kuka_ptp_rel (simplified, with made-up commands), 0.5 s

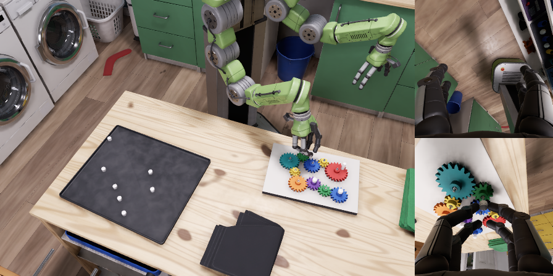R joints -10 0 29 102 128 139 37, 540 -117 83, 38 7 -92, -17 98 1, 13, tips 18 -15 146, 18 15 146, -18 12 145, -18 -11 146. L joints 26 -36 93 60 71 -161 136, 397 350 97, 0 0 -100, 0 -100 0, 126, tips 18 74 147, 18 -74 147, -18 -74 147, -18 74 147. Torso joints 633. Base. Camera 1037 -808 1148, -55 30 -78, 52 85 -4

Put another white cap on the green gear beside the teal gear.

R: PTP_REL {A1 0.29, A2 -0.18, A3 -1.30, A4 0.43, A5 1.53, A6 -1.97, A7 1.17}
R: GRIP(9.5)
